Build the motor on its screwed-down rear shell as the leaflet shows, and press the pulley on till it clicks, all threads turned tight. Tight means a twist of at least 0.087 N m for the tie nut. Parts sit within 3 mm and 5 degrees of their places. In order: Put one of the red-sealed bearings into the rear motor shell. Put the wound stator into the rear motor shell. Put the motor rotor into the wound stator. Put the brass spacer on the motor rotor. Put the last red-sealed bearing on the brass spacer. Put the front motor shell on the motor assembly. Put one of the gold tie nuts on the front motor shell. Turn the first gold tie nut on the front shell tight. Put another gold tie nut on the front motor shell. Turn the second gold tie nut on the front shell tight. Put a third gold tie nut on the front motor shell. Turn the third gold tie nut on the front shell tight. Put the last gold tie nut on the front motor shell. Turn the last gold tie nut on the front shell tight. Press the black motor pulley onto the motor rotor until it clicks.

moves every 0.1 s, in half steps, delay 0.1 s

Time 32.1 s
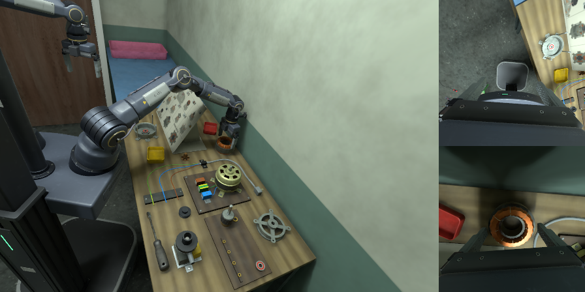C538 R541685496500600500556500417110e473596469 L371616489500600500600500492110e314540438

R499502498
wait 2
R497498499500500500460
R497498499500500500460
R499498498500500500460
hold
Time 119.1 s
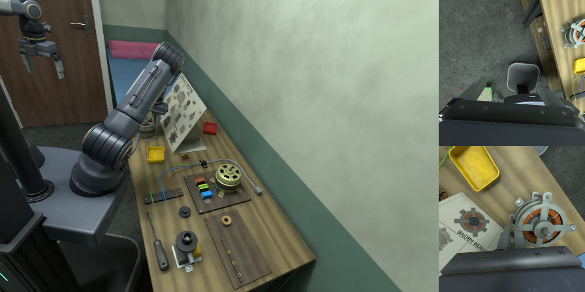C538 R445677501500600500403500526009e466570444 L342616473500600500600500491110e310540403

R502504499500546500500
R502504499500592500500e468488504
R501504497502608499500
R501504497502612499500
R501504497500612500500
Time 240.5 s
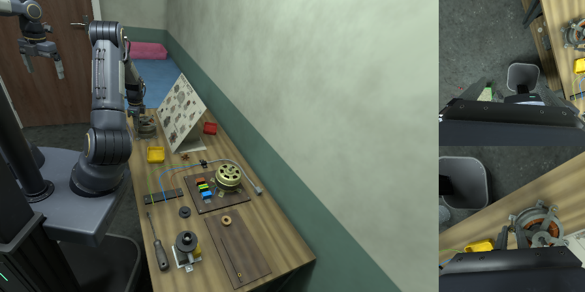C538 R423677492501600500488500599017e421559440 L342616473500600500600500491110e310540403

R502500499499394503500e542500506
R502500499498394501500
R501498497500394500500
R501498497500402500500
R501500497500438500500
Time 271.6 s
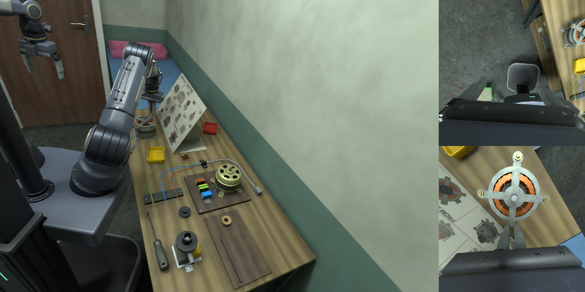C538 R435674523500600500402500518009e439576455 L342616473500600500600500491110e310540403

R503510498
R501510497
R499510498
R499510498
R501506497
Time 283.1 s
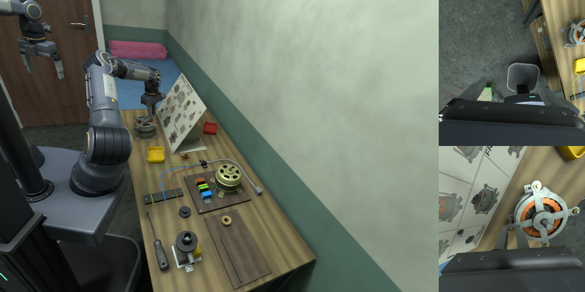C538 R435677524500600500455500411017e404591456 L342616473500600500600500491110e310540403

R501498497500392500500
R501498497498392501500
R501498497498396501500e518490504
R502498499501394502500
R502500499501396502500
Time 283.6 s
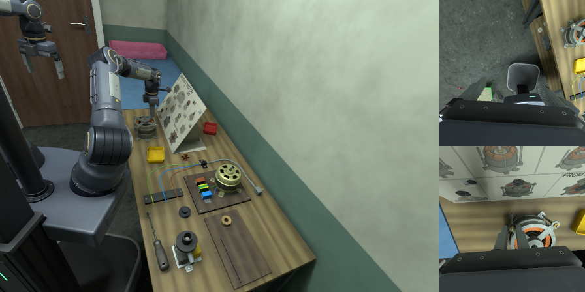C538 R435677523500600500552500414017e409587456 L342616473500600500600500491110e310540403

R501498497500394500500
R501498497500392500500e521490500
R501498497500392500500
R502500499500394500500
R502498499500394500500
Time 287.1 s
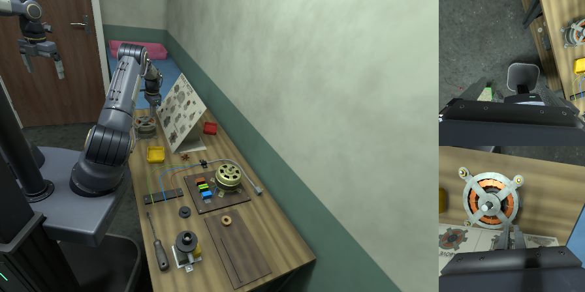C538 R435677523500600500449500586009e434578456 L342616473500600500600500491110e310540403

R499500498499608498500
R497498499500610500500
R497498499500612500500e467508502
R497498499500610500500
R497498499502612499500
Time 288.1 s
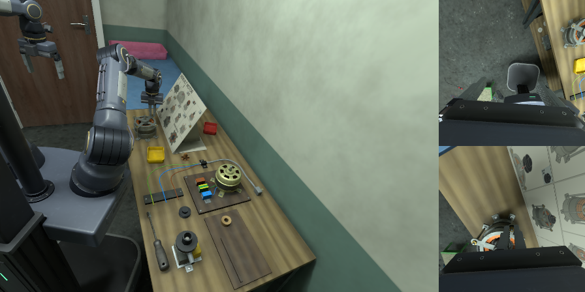C538 R435677523500600499600500501009e418582456 L342616473500600500600500491110e310540403

R497498499502610499500
R497498499500610500500e473520501
R497498499500610500500
R497498499500610500500
R497498499500610500500
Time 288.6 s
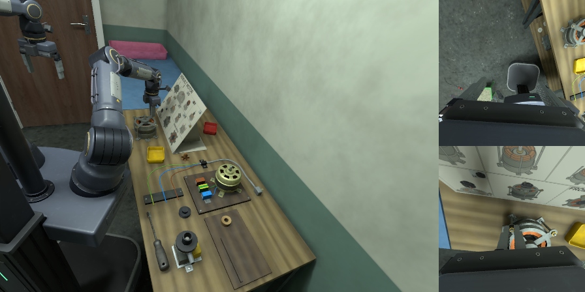C538 R435677523500600500552500414009e410586456 L342616473500600500600500491110e310541403

R497498499499612498500e478522501
R499498498499610498500
R499498498502608499500
R498498497502612499500e479520500
R498498497500604500500
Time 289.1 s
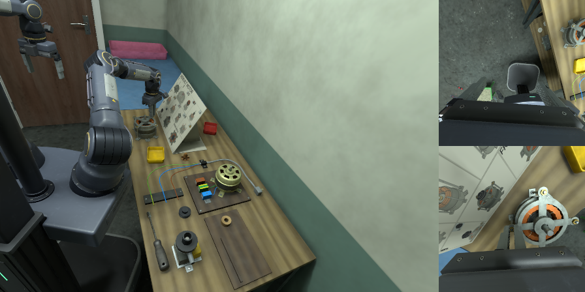C538 R435677524500600500451500413009e405590456 L342616473500600500600500491110e310540403

R498498497500564500500
hold
hold
hold
R498498497498498501510
R498498497498498501508
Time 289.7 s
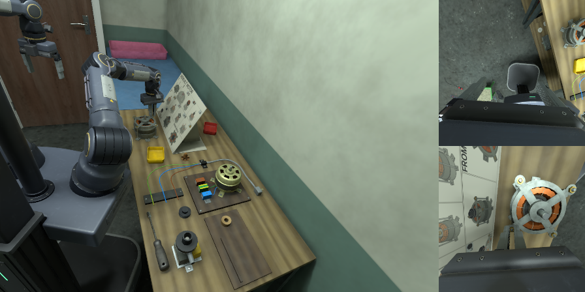C538 R435677524500600501421501438009e403593456 L342616473500600500600500491110e310540403

hold
hold
hold
hold
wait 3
R501500497500500500500
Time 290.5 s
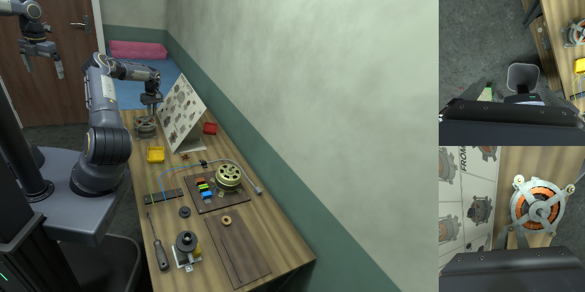C538 R435677523500600500422500438017e403593456 L342616473500600500600500491110e310540403

R502500499500476500500
R501500497500434500500e508494502
R501498497501404502500
R503498498501396502500
R503498498500392500500e517488502
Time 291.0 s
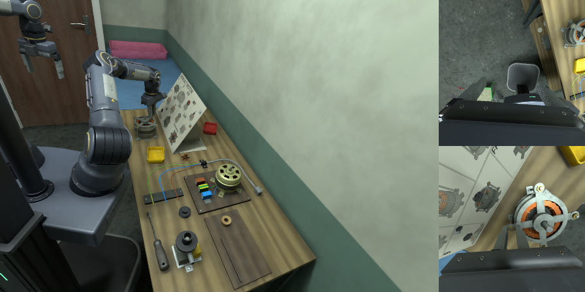C538 R435677523500600500463500407017e404591456 L342616473500600500600500491110e310540403

R502498499500392500500
R499498498500394500500
R501498497500396500500e519486501
R501498497498392501500
R501498497498394501500
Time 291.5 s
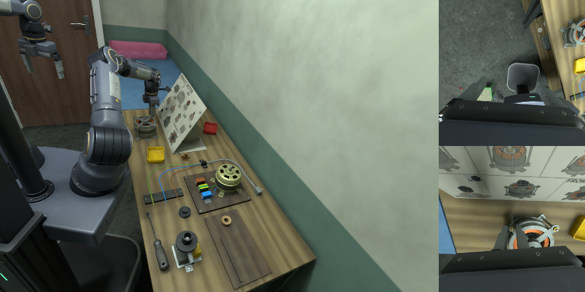C538 R435677523500600500559500419017e409586456 L342616473500600500600500491110e310540403

R502498499501392502500e522488502
R501498497501394502500
R501498497500396500500
R502498499500394500500
R502498499500396500500
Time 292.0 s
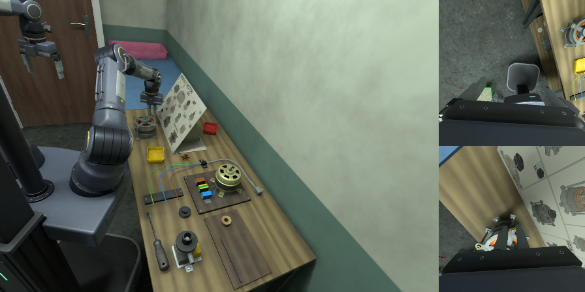C538 R435677523500600500600500508017e416582456 L342616473500600500600500491110e310540403

R501500497500396500500e523494501
R501498497500392500500
R501498497498394501500
R502498499499396503500e526496501
R502500499501396502500
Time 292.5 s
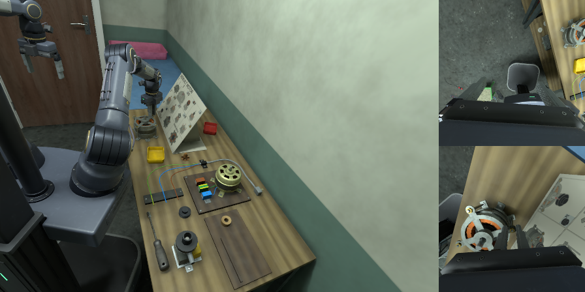C538 R435677524500600500547500588017e424579456 L342616473500600500600500491110e310540403

R501498497500394500500
R501498497500392500500
R501498497500394500500
R501498497500396500500
R501498497501396502500e526500501
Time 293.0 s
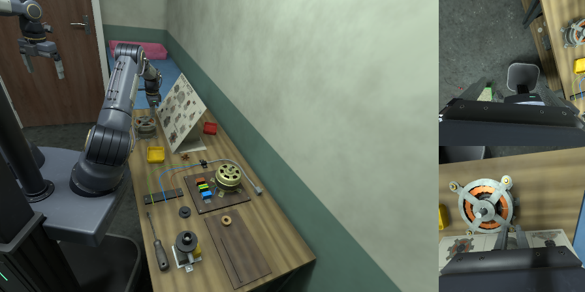C538 R435677523500600500451500587017e432578456 L342616473500600500600500491110e310540403

R502498499501394502500
R502498499500418500500
R501498497500462500500
R501500497500490500500
hold
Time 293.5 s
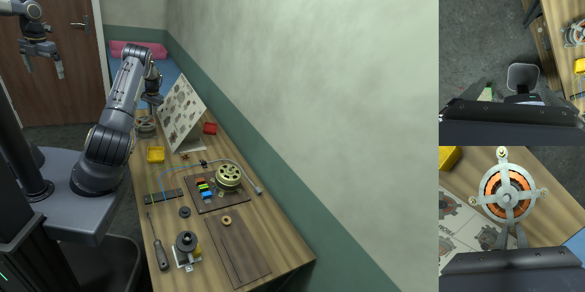C538 R435677523500600500407500537017e438578456 L342616473500600500600500491110e310540403

R499498498500500500500
hold
R499498498500500500483
hold
hold
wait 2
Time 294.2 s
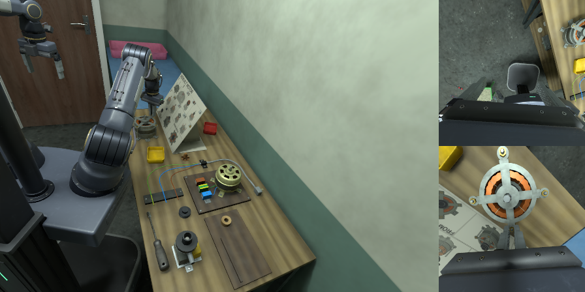C538 R435677523500600500407500537009e438578456 L342616473500600500600500491110e310540403

hold
R499498498500526500500
R499498498500570500500
R499498498500598500500e470502500
R499498498502608499500
R499498498502608499500
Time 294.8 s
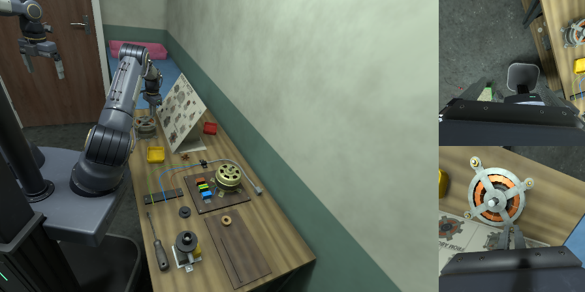C538 R435677523500600500433500574009e434578457 L342616473500600500600500491110e310540403

R499498498502610499500
R499498498500612500500e464508502
R497498499500610500500
R497498499499612498500
R497498499500608500500
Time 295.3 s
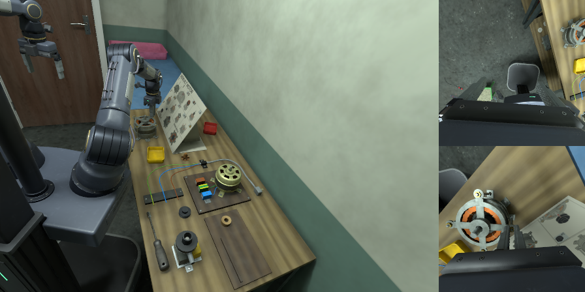C538 R435677523500600500530500595009e425579456 L342616473500600500600500491110e310540403

R497498499502610499500
R497498499502612499500e466514501
R497498499500612500500
R497498499500612500500
R497498499502608499500
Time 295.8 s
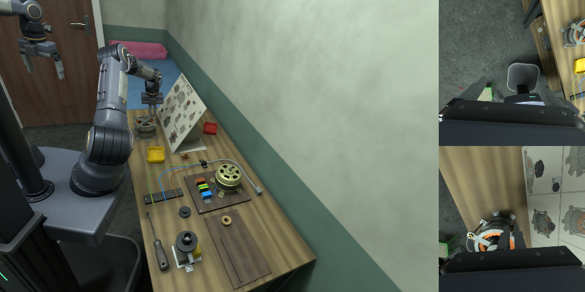C538 R435677523500600500598500522009e418582456 L342616473500600500600500491110e310540403

R497498499502610499500e469518501
R497498499500612500500
R497498499500610500500
R497498499502610499500
R497498499502610499500e475520500
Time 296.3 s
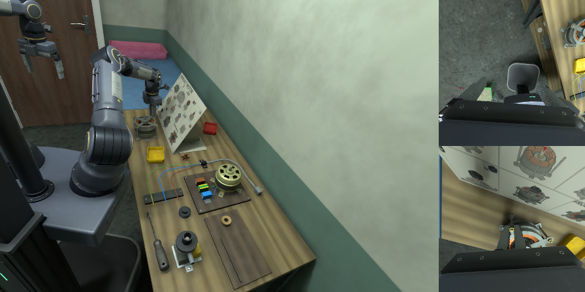C538 R435677523500600500568500426009e411586457 L342616473500600500600500491110e310540403

R497498499500612500500
R497498499500610500500
R497498499500610500500e481520499
R496498497502612499500
R496498497502584499500
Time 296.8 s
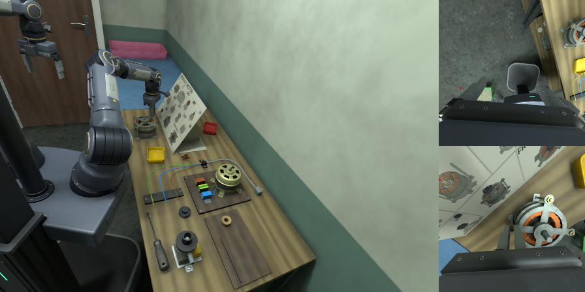C538 R435677523500600500470500405009e405591457 L342616473500600500600500491110e310540403

R496498497500540500500
hold
hold
R496498497498498501510
R496498497499498503508
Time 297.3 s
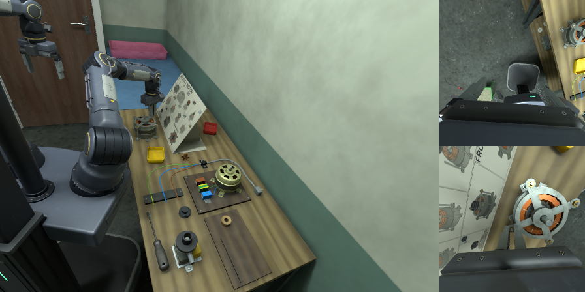C538 R435677524501600500436501423009e403592456 L342616473500600500600500491110e310540403

hold
hold
R501498497
R505500497500500500500
R503500498500492500500
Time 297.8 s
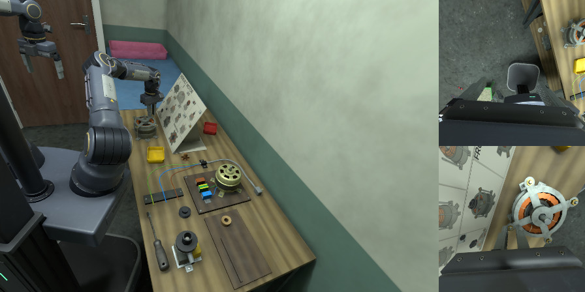C538 R435677524500600500436500423017e404592457 L342616473500600500600500491110e310540403

R503498496500454500500
R501498497500412500500e510492501
R501500497500392500500
R502498499501390502500
R502498499501388502500e521484500
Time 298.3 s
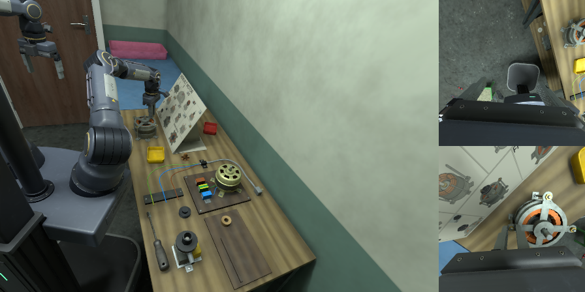C538 R435677523500600500486500401017e406590456 L342616473500600500600500491110e310540403

R501498497500388500500
R501498497500388500500
R501498497498388501500
R502498499500390500500e520490503
R501498497501390502500
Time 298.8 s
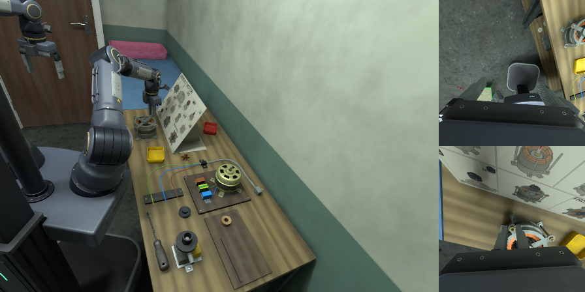C538 R435677523500600500579500438017e412585456 L342616473500600500600500491110e310540403

R501498497500390500500
R502498499500392500500
R502498499500388500500e526492501
R503500496500388500500
R501498497500388500500
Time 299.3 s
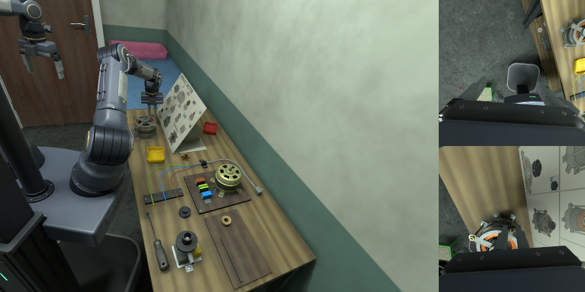C538 R435677524500600500593500537017e419581456 L342616473500600500600500491110e310540403

R501498497498388501500
R500498500498390501500e526496501
R502498499501388502500
R501498497501390502500
R501498497500396500500
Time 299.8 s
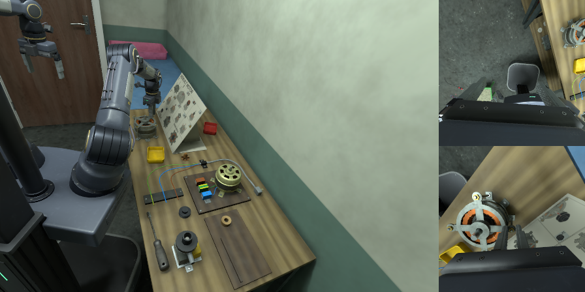C538 R435677524500600500514500599017e427579456 L342616473500600500600500491110e310540403

R501498497500434500500
Re498504501
hold
hold
R499498498500500500483
